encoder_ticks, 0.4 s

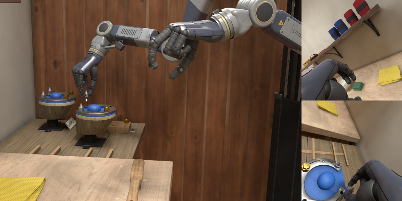R joints 38 27 21 68 26 -85 -78, 443 -477 174, 0 0 -100, 94 35 0, 4, tips 15 33 124, 16 60 125, 6 45 63, -10 43 56, -22 42 51. L joints -13 -14 10 130 5 -49 -1, 453 168 361, 50 -7 -87, -86 7 -50, 36, tips 15 -21 125, 24 -72 125, 6 -72 125, -10 -40 66, -21 -39 59. Torso joints 820. Base. Camera 847 976 501, -40 -89 -23, -91 41 2
2476,2360,2283,2817,2350,1080,1164,4,15,33,124,16,60,125,6,45,63,-10,43,56,-22,42,51,1899,1893,2167,3522,2108,1490,2041,36,15,-21,125,24,-72,125,6,-72,125,-10,-40,66,-21,-39,59,820,0,0,2048

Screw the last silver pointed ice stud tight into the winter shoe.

2478,2354,2286,2804,2357,1096,1150,0,18,51,118,18,42,119,6,45,63,-10,44,56,-22,42,51,1899,1893,2167,3522,2108,1490,2041,36,15,-21,125,24,-72,125,6,-72,125,-10,-40,65,-21,-39,59,820,0,0,2048
